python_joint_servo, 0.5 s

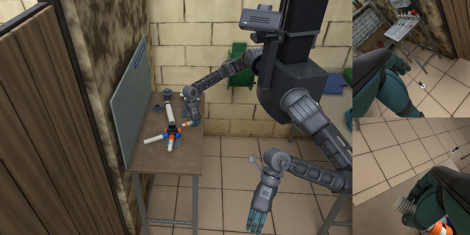R joints 2 55 -22 112 67 -82 -75, 365 -324 912, 7 -33 -94, -22 91 -34, 21, tips 15 29 124, 21 65 125, 4 65 125, -13 63 122. L joints -42 54 53 138 40 -95 63, 345 529 1163, 5 1 -100, -60 -80 -4, 96, tips 15 12 123, 21 -106 124, 4 -106 125, -13 -107 122. Torso joints 491. Base. Camera 679 1019 2054, -11 -77 -62, -98 18 -4
right.servo_j([0.029, 0.962, -0.392, 1.947, 1.168, -1.434, -1.301])
right.gripper.move(0.021)
right.move_thumb(0.015, 0.029, 0.124)
right.move_index(0.021, 0.065, 0.125)
right.move_middle(0.004, 0.065, 0.125)
right.move_ring(-0.013, 0.063, 0.122)
left.servo_j([-0.726, 0.941, 0.933, 2.407, 0.692, -1.657, 1.091])
left.gripper.move(0.096)
left.move_thumb(0.015, 0.012, 0.123)
left.move_index(0.021, -0.106, 0.124)
left.move_middle(0.004, -0.106, 0.125)
left.move_ring(-0.013, -0.107, 0.122)
torso.move(0.491)
base.move(0.000, 0.000, 0.000)

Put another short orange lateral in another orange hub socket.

right.servo_j([0.063, 0.923, -0.438, 1.885, 1.145, -1.433, -1.355])
right.gripper.move(0.006)
right.move_thumb(0.014, 0.046, 0.119)
right.move_index(0.021, 0.055, 0.123)
right.move_middle(0.004, 0.060, 0.123)
right.move_ring(-0.012, 0.060, 0.120)
left.servo_j([-0.726, 0.940, 0.934, 2.407, 0.693, -1.657, 1.090])
